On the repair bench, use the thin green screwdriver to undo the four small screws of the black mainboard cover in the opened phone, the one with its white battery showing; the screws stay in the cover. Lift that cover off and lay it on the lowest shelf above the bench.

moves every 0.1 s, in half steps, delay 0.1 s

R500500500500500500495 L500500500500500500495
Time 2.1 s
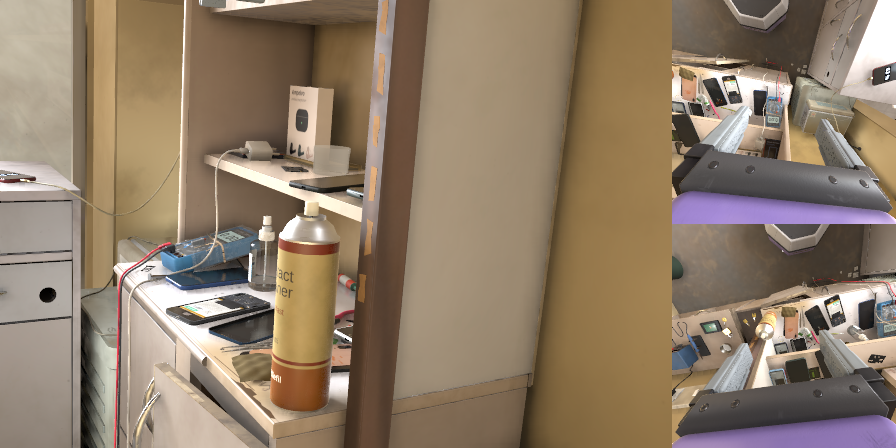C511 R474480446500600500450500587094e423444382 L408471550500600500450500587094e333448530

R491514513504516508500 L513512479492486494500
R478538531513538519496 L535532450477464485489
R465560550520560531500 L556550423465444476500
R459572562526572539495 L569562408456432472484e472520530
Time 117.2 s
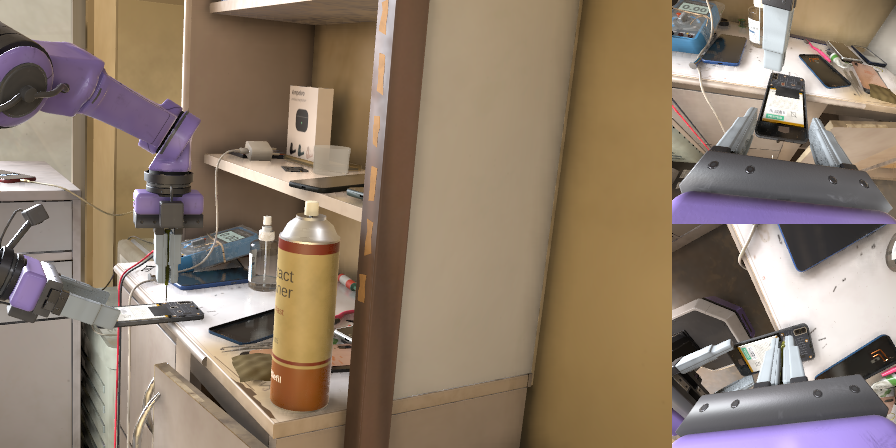C511 R446575508500600500594500533007e418502431 L430583492581541541545500411072e370491515

R498500500
R496500498
R496502498
R498504498
R500510500
R500514500
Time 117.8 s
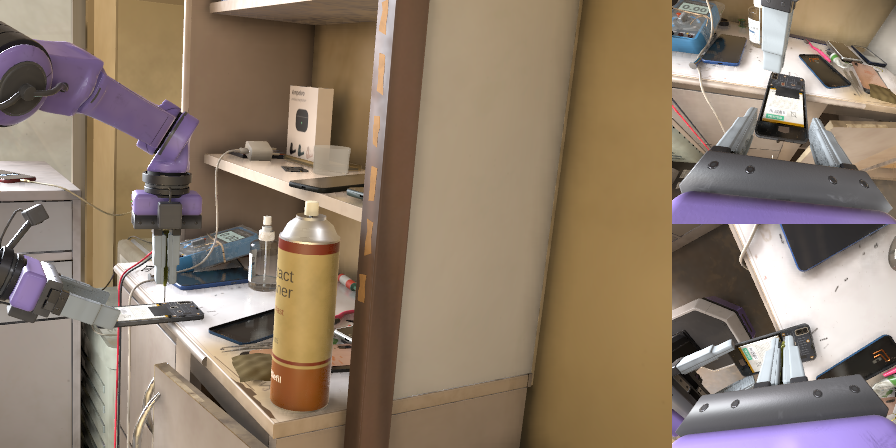C511 R445576508500600500594500533007e418501431 L430583492581541541545500411072e370491515

R500514500
hold
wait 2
R500504500
R500494500
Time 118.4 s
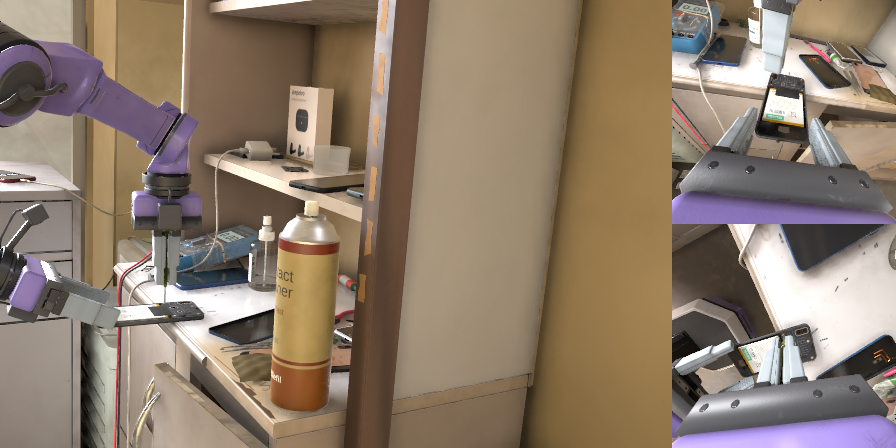C511 R445576508500600500594499533007e418501431 L430583492581541541545500411072e370491515

hold
hold
hold
hold
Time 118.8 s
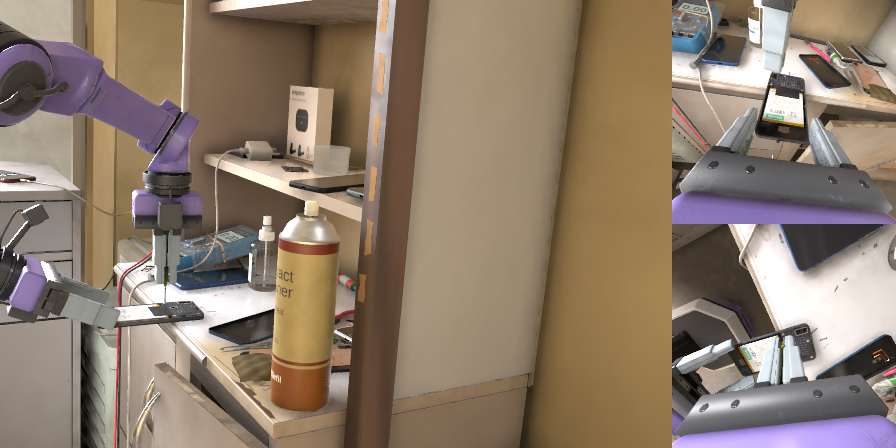C511 R445575508500600500594500533007e418501431 L430583492581541541545500411072e370491515

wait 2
R498502500
R498504498
R498512498
R500516498e508506498
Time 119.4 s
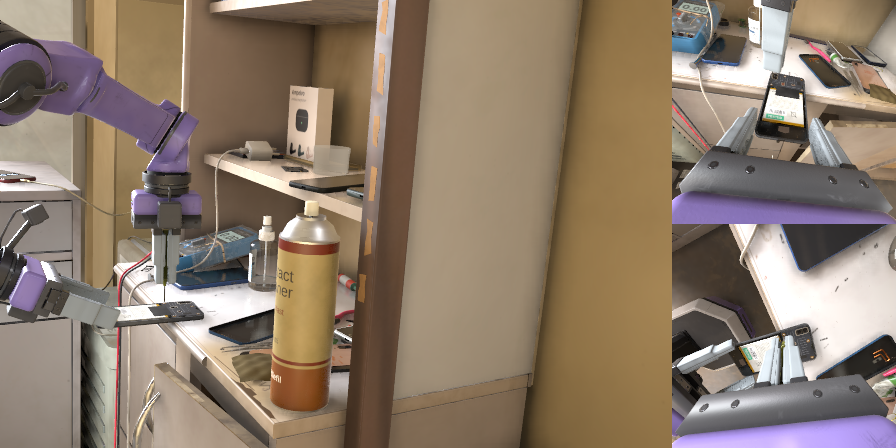C511 R445576508500600500594500533007e418501431 L430583492581541541545500411072e370491515

R500514500
hold
hold
hold
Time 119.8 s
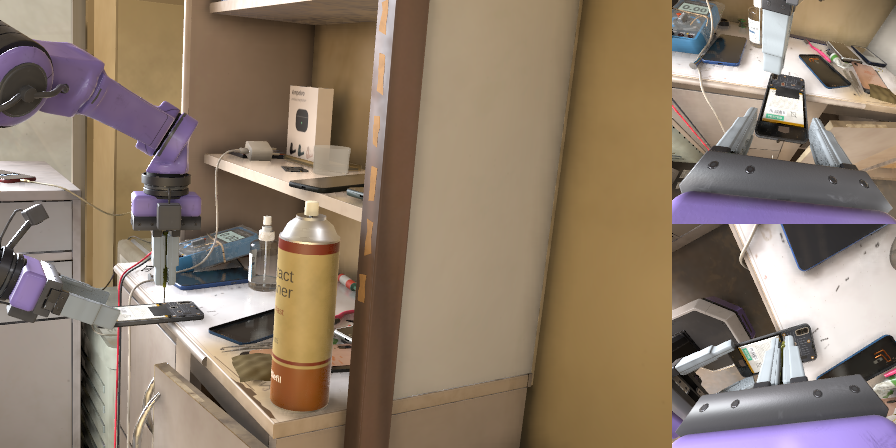C511 R445576508500600500594500533007e419501431 L430583492581541541545500411072e370491515

hold
R500514500500450500500
R500514500500400500500
R500514500498358500500e529520488
R500514502498340500500e533526488
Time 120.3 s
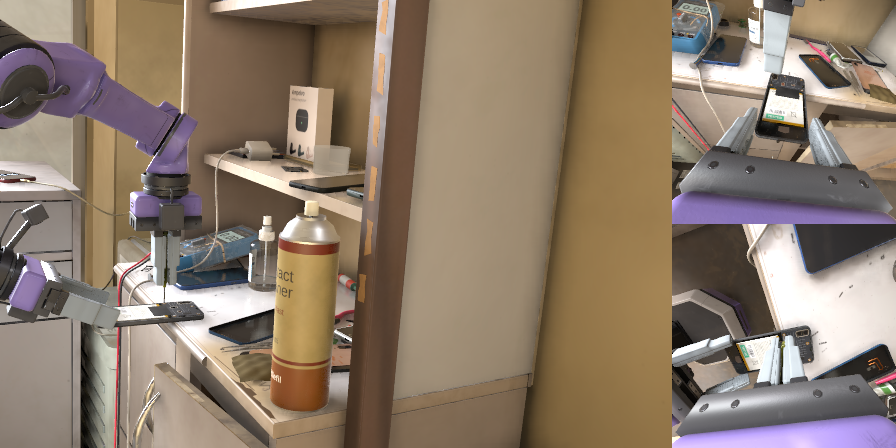C511 R445576508501600500582499558007e421502430 L430583492581541541545500411072e370491515

R500514502498334500500e535530488
R500514500498332502500e533530488
R500514500498330502500e531532488
R500514500498330502500e529532488
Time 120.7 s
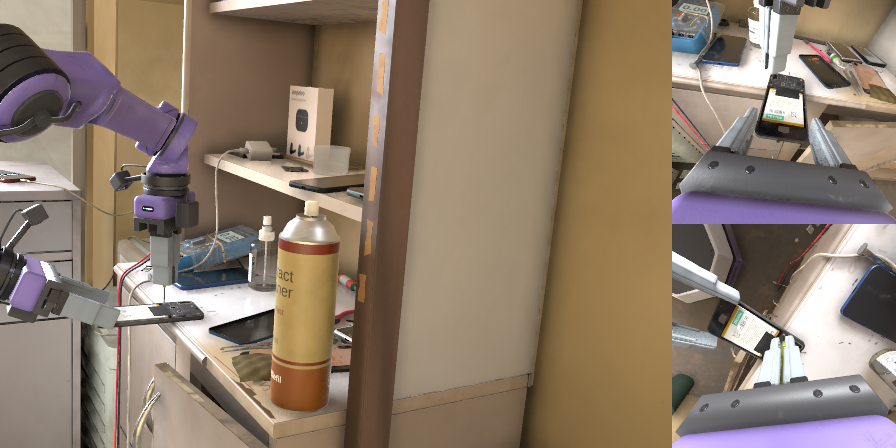C511 R445576508501600500509499600007e426506428 L430583492581541541545500411072e370491515

R498514500498330500500e530536490
R498514500498330500500e528536491
R498514500498330500500e526538491
R498514500498330500500e524538493
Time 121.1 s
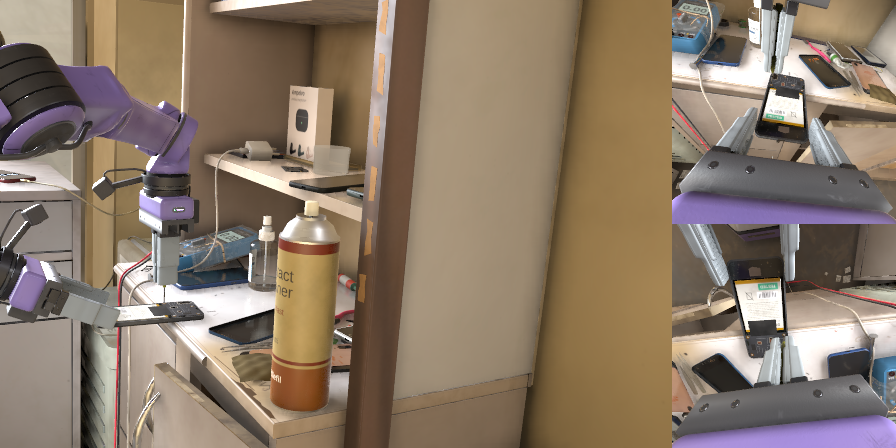C511 R445576508501600501428500569007e430510426 L430583492581541541545500411072e370491515

R498514500498330500500e522540493
R498514500498330500500e520540495
R498514498498330500500e520540495
R500514498498330500500e518540493
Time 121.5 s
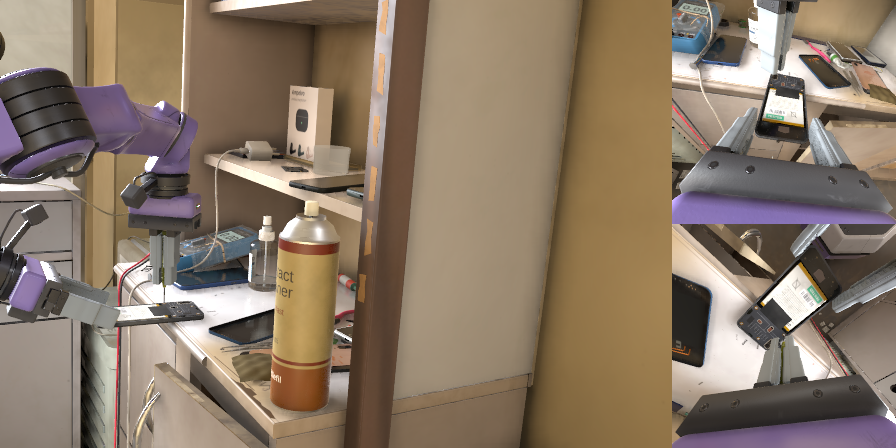C511 R445576508501600501401501487007e433515425 L430583492581541541545500411072e370491515

R500514498498330500500e516542497
R500514498498330500500
R500514498498330500500
R500512498498330500500e510540497
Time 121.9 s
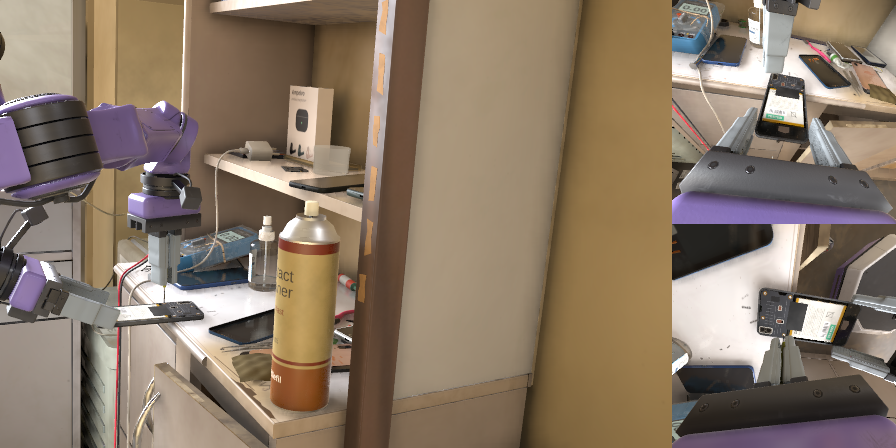C511 R445576508500600501448501414007e435520424 L430583492581541541545500411072e370491515

R500510498498330500500e508540500
R500508498498330500500e506540504
R502506500498330500500e502538504
R502504500498338500500
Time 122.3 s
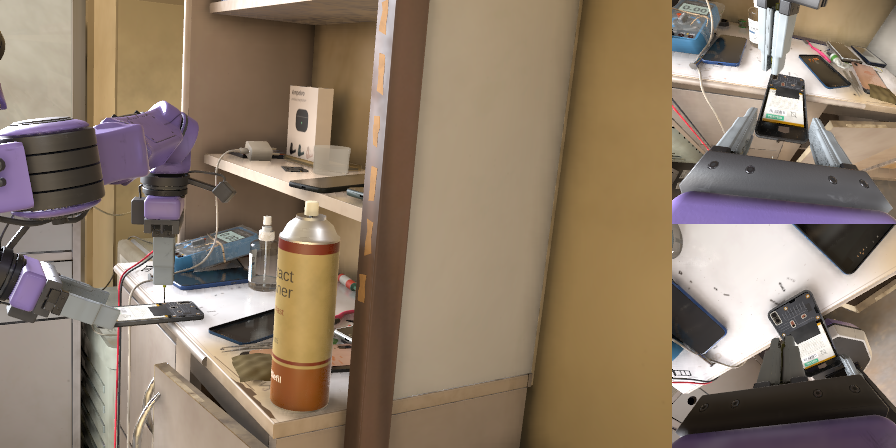C511 R445576508500600500535500406007e436526425 L430583492581541541545500411072e370491515

R502498500500378500500
R500492500500436500500
R500490500500518500500
R500492500500586500500e498482500
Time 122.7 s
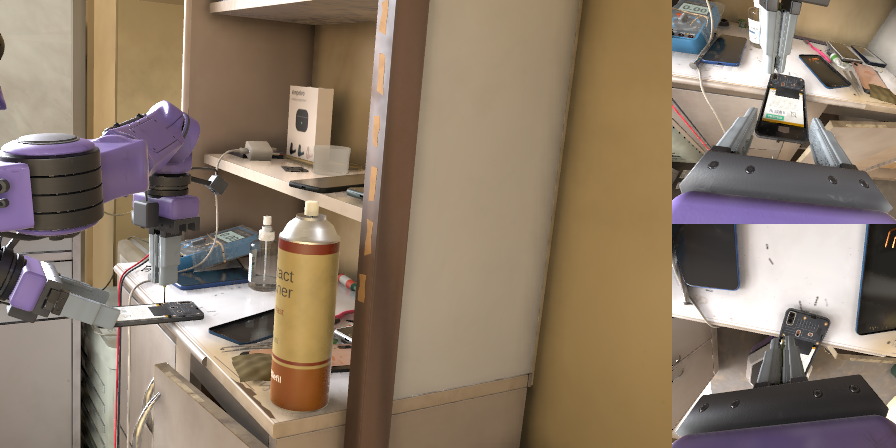C511 R445576508500600500581500442007e436527425 L430583492581541541545500411072e370491515

R498496500500634500500e498478496
R498500500502656502500
R500500500502664500500
R500498500500668500500e492466500
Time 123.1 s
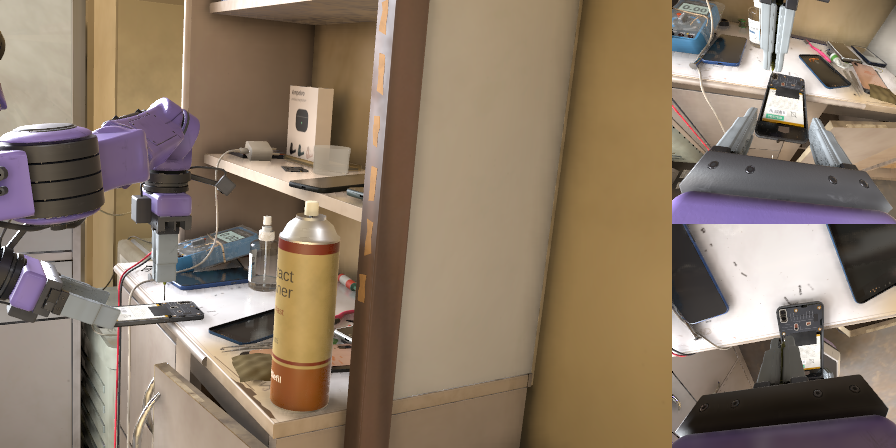C511 R445575508500600500529500404007e435523424 L430583492581541541545500411072e370491515

R500498500500668500500
R500500502500668502500
R500500502502668502500e490468503
R500500502502668500500
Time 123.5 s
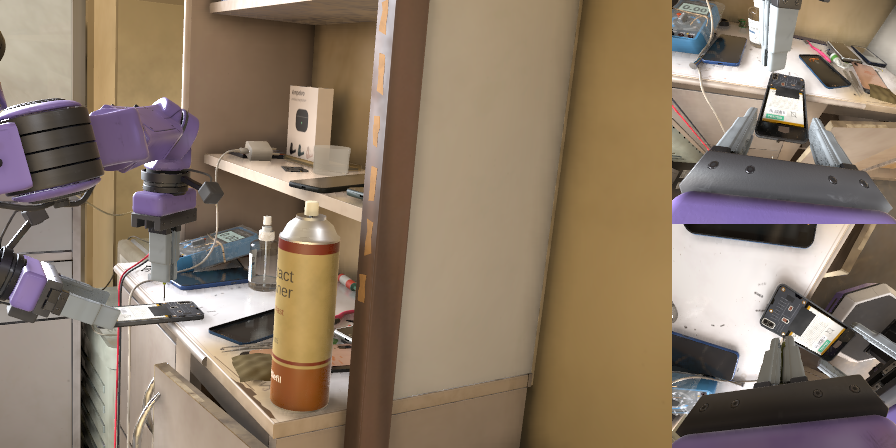C511 R445575508500600500443500418007e434518425 L430583492581541541545500411072e370491515

R502498500500670500500
R502500500500670500500e482468507
R502498500500670502500
R502500500502668500500e484472505
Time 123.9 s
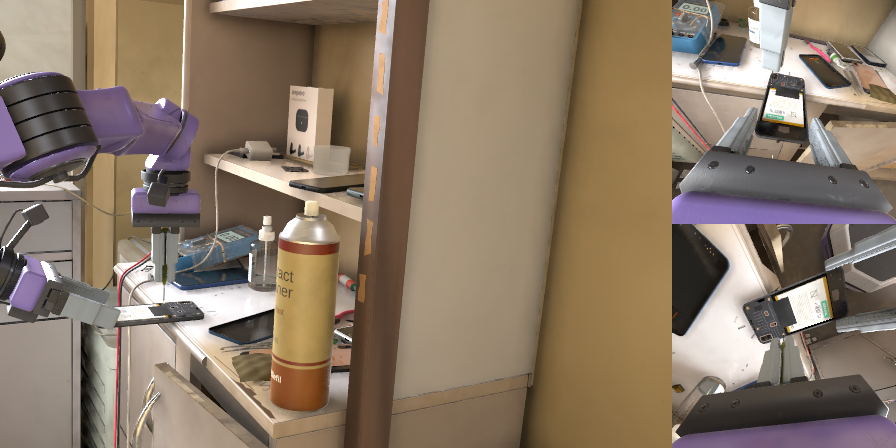C511 R445575508500600500400500493007e431512426 L430583492581541541545500411072e370491515

R502498500502668500500
R500500498502668500500
R500500498500668502500e476472509
R500500498500668502500
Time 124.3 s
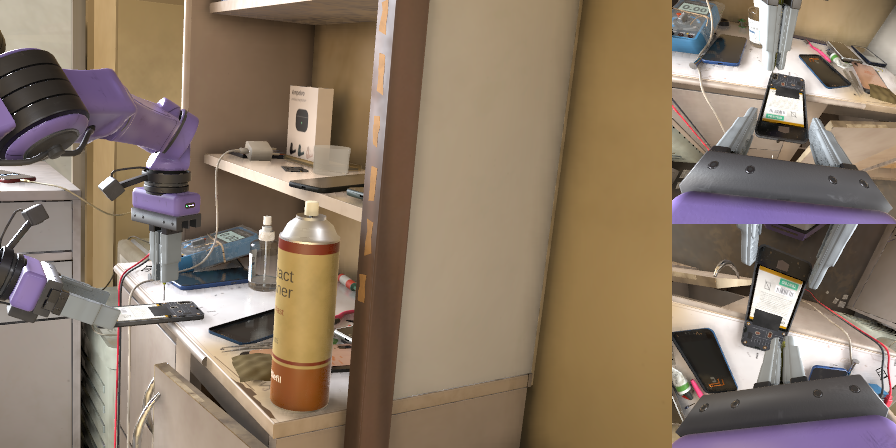C511 R445575508501600501432500574007e428507427 L430583492581541541545500411072e370491515

R502498498500670500500
R500498500500670500500e473478511
R502500500500670500500
R500502500502660500500
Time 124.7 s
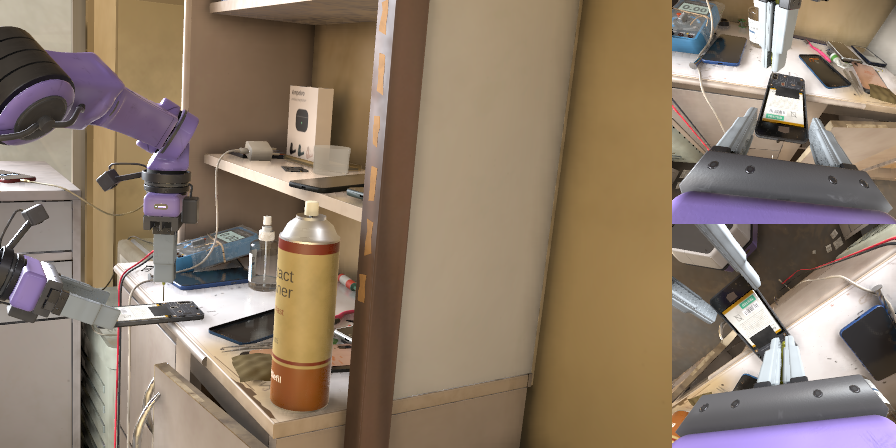C511 R445575508500600500516500599007e423504429 L430583492581541541545500411072e370491515

R502502498502618500500
R500500500500570500500
hold
R500500500500510500500
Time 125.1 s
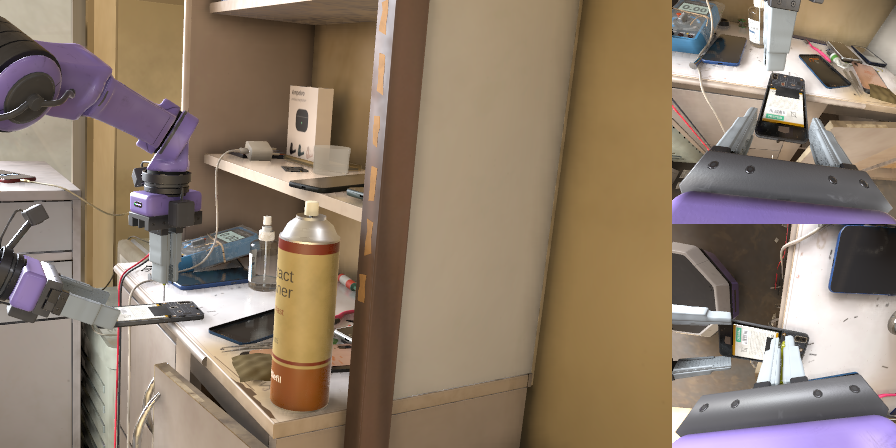C511 R445575508500600500570500572007e421502430 L430583492581541541545500411072e370491515

hold
hold
hold
R500502500
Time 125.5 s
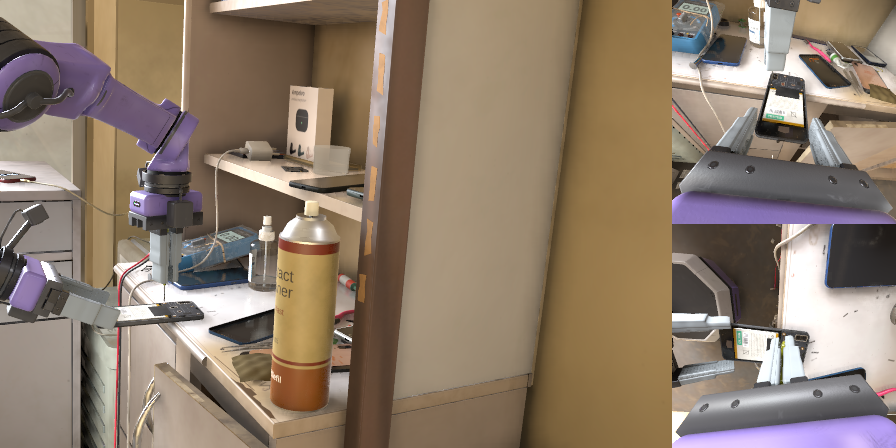C511 R445575508500600500571500570007e421502430 L430583492581541541545500411072e370491515

R500504500
R500510500
R500512500
hold
hold
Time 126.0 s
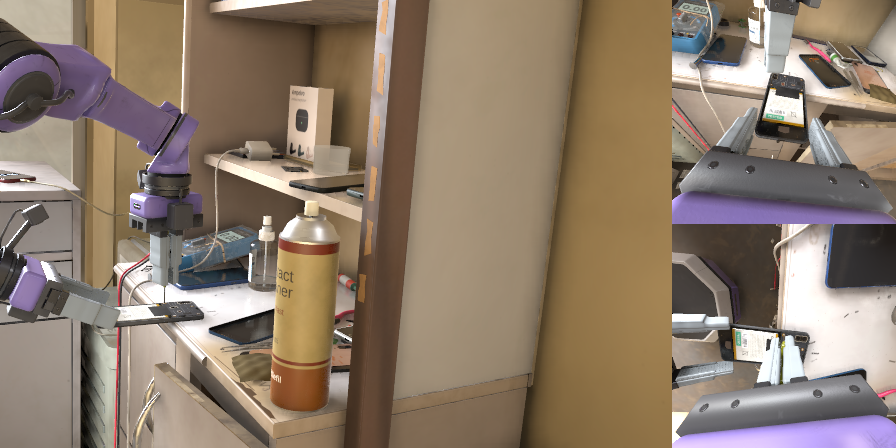C511 R445576508500600500571500570007e421502430 L430583492581541541545500411072e370491515

hold
R500508500500454500500
R500508500498406500500e519516489
R500508500498366500500e529524488
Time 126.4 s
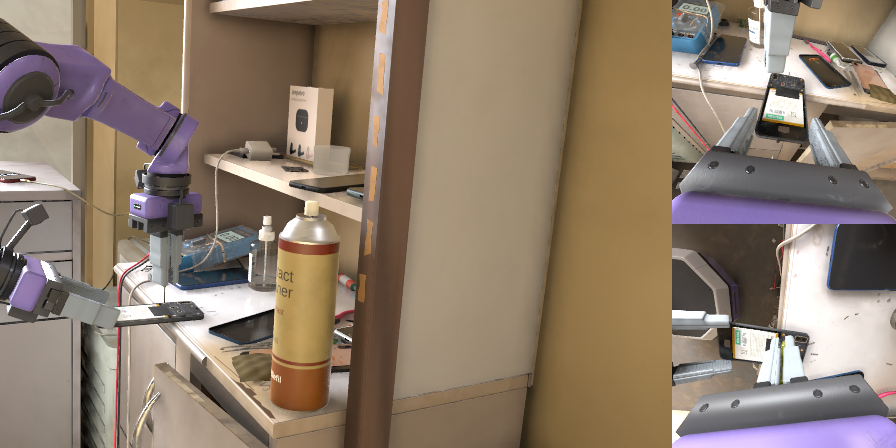C511 R445576508501600500558499581007e422503429 L430583492581541541545500411072e370491515

R500508500498348500500e533528486
R500508500498342500500e531528486
R500508500498338500500e529530488
R500508500498338500500e527530489
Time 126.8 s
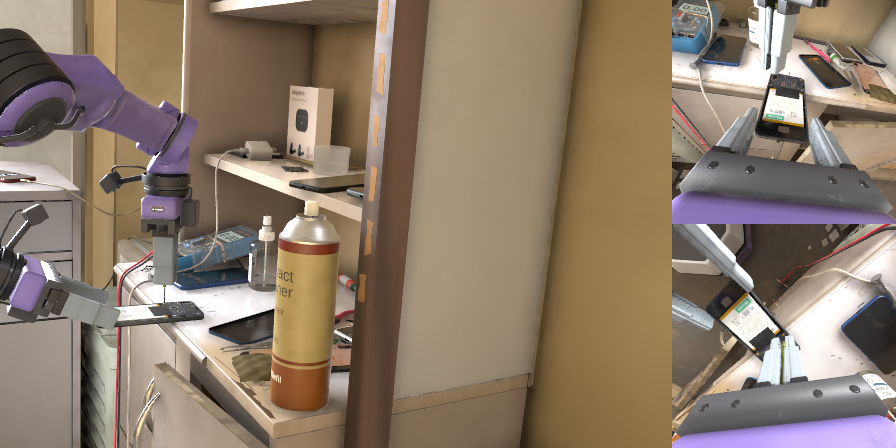C511 R445576508501600500481500598007e426506427 L430583492581541541545500411072e370491515

R500508500498338502500e526532491
R500508500498338502500e524532491
R498508500498338500500e524534493
R498508498498338500500e522534493
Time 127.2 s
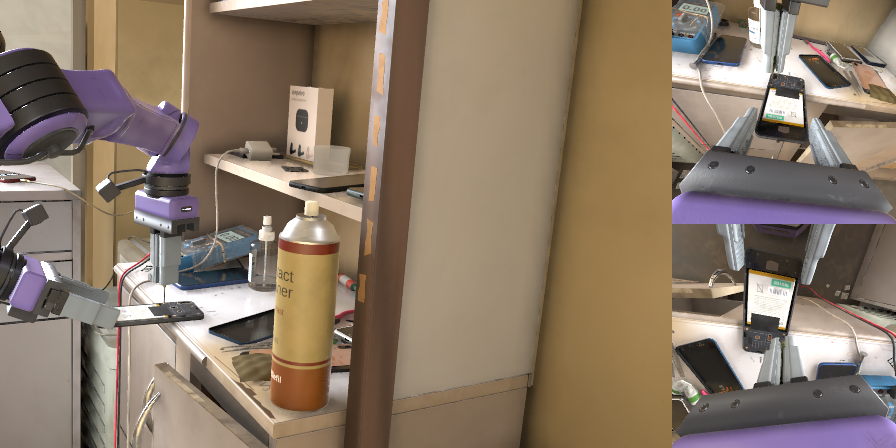C511 R445576508501600501414500550007e430511426 L430583492581541541545500411072e370491515

R498508498498338500500e520534493
R500508498498338500500e520536493
R500508498498338500500e518536495
R500508498498338500500e516538493
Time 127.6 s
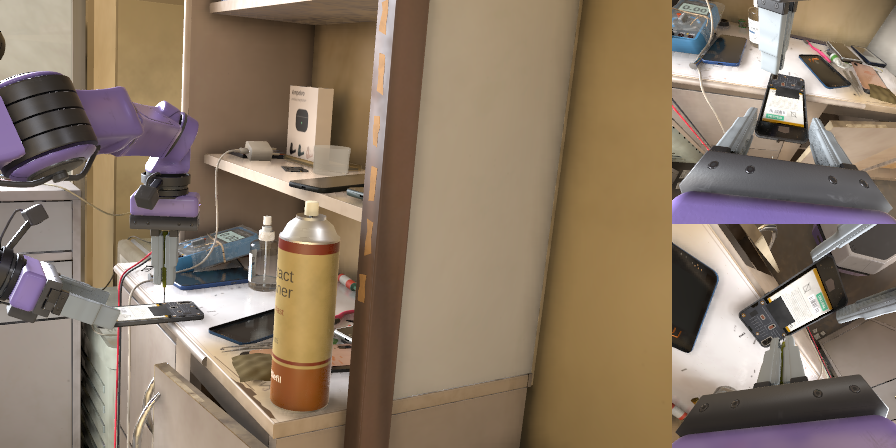C511 R445576508501600501405501468007e433515425 L430583492581541541545500411072e370491515

R500508498498338500500
R500508498498338500500
R500508498498338500500e510536497
R500508498498338500500e510540497
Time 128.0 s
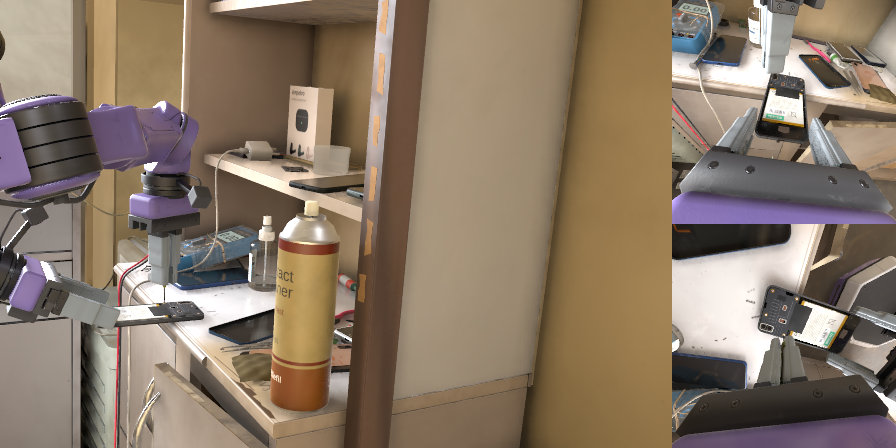C511 R445576508500600500462500408007e434520425 L430583492581541541545500411072e370491515

R502508498500338500500
R502508498500338500500
R502508498500338500500e508536500
R502506498498338500500e504538500
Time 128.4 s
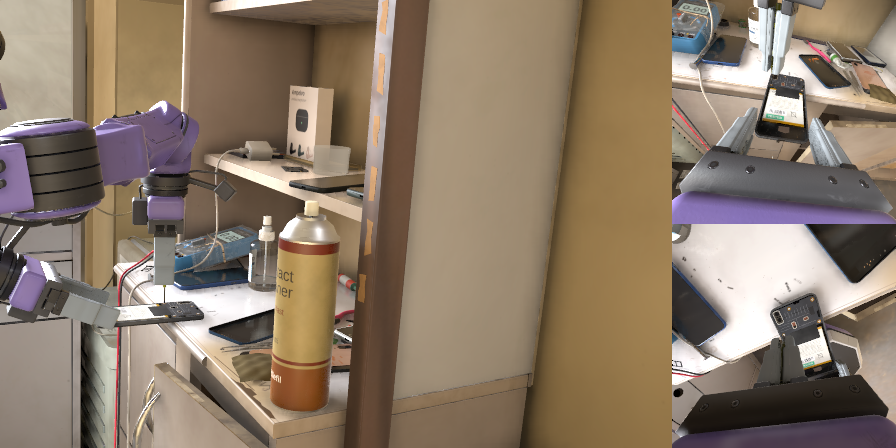C511 R445576508500600501545500410007e436525424 L430583492581541541545500411072e370491515

R502504500498346500500
R502498500498386500500
R502492500500440500500
R500490500500520500500
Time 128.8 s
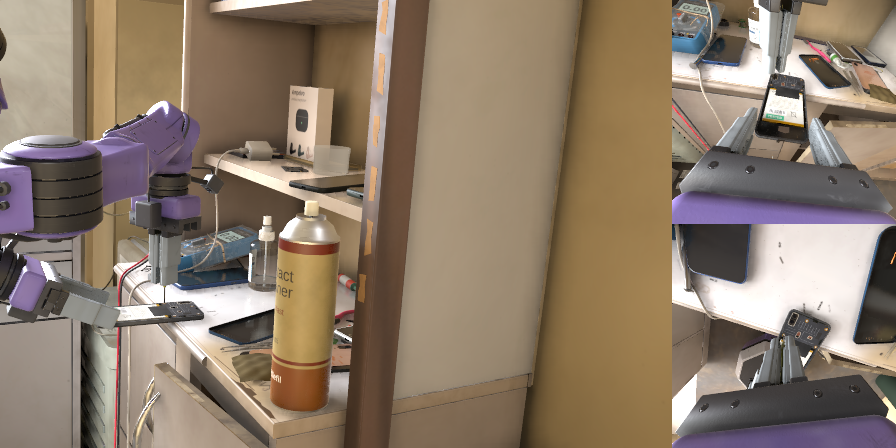C511 R445576508500600500590500457007e436529425 L430583492581541541545500411072e371491515

R500492500500588500500e498480496
R498496500500634500500e496472498
R498498500500656502500
R498498502502664500500e496468498
